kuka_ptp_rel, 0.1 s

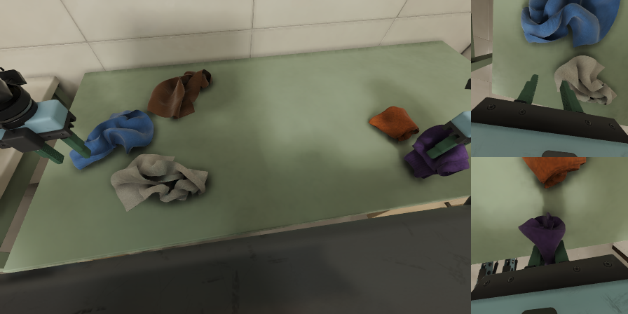R joints 125 94 -101 108 90 -86 12, 375 -538 886, 0 3 -100, 2 -100 -3, 17. L joints 111 62 -78 115 89 -97 59, 457 306 933, 0 0 -100, 11 -99 0, 45. Torso joints 391. Base. Head -8 58. Camera 188 -10 1279, 52 -7 -85, -14 -99 0

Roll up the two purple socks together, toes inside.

R: PTP_REL {A1 -0.43, A2 0.02, A3 -0.27, A4 -1.00, A5 0.08, A6 0.74, A7 -0.94}
R: GRIP(9.6)
